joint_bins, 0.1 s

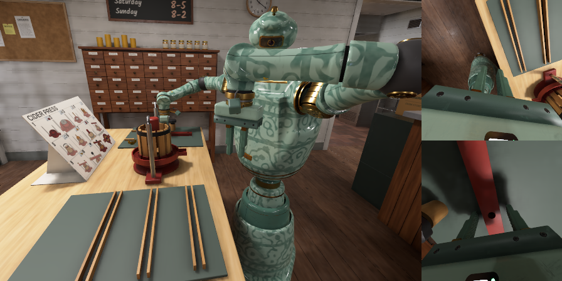R joints 114 97 -123 102 -121 88 5, 340 -552 22, -1 0 -100, 42 91 0, 62. L joints 131 55 -109 119 -104 106 -121, 417 242 228, 1 0 -100, 53 -85 0, 22. Torso joints 297. Base. Camera 726 628 442, -48 -80 -36, -86 51 2

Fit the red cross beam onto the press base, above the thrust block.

128 128 128 128 128 128 128 143 128 128 128 128 128 128 128 51 128 128 128 128
